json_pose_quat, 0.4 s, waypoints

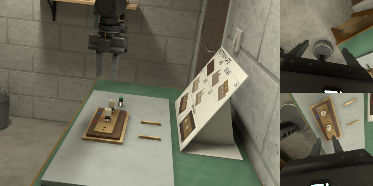R 266 -537 200, 0 0 -100, 60 -80 0, 36. L 651 53 220, 0 0 -100, 0 -100 0, 110. Base. Camera -313 -1330 498, 64 69 -34, 76 -64 11
{"right": {"position": [0.266, -0.537, 0.200], "rotation": [0.002, 0.949, 0.315, 0.000], "gripper": 0.036}, "left": {"position": [0.651, 0.053, 0.220], "rotation": [0.000, -1.000, 0.000, 0.000], "gripper": 0.110}, "base": [0.000, 0.000, 0.000]}

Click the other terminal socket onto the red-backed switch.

{"done": true}
